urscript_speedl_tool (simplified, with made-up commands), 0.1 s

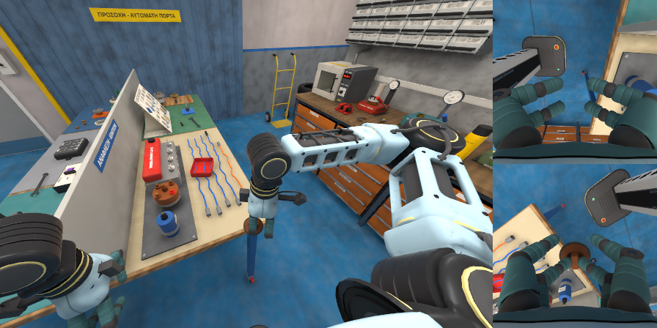R 38 400 233, 0 100 0, -12 0 -99, 41, tips 19 -29 131, 19 29 131, -19 11 128, -19 -11 128. L -269 426 83, -1 100 0, -44 0 90, 26, tips 19 21 109, 19 -21 109, -19 -21 109, -19 21 109. Base. Head -26 40. Camera 1500, 0 64 76, 100 0 0

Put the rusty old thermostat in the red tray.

right: speedl(in_tool([0.000, 0.000, 0.000, 0.00, 0.00, 0.00]), a=5)
right: rq_move(160)
right: set_thumb([0.000, 0.000, 0.000])
right: set_index([0.000, 0.000, 0.000])
right: set_middle([0.000, 0.000, 0.000])
right: set_ring([0.000, 0.000, 0.000])
left: speedl(in_tool([0.000, 0.000, 0.000, 0.00, 0.00, 0.00]), a=5)
left: rq_move(196)
left: set_thumb([0.000, 0.000, 0.000])
left: set_index([0.000, 0.000, 0.000])
left: set_middle([0.000, 0.000, 0.000])
left: set_ring([0.000, 0.000, 0.000])
set_base([0.036, -0.050, 0.29])
set_head([0.00, 0.00])
